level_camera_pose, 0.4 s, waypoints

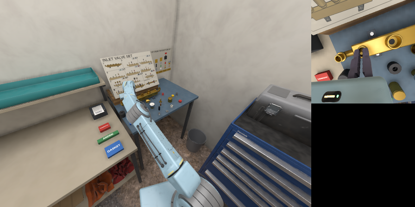R -246 549 772, -24 87 44, 87 -1 49, 7. Head -13 38. Camera 1461, 0 62 78, 100 0 0
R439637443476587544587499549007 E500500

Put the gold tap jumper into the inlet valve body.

R438638443477587544588500548022 E500499
